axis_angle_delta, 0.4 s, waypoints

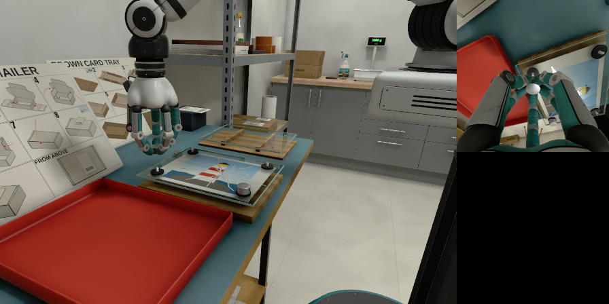R 555 386 106, 0 0 -100, -93 -37 0, 20, tips 0 -17 146, 17 -5 146, 11 15 146, -11 15 146, -18 -6 146. Base. Camera 116 820 315, 48 -81 -34, -86 -51 3

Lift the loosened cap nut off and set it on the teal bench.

position: 4.1 -3.5 -0.4; rotation: 0.00 0.00 -1.00 35.3; gripper: 0.5; thumb: 0.0 0.7 -0.4; index: -1.1 0.2 -0.5; middle: -0.8 -0.8 -0.5; ring: 0.6 -0.9 -0.6; little: 1.1 0.4 -0.6
base: 0.0 0.0 0.0
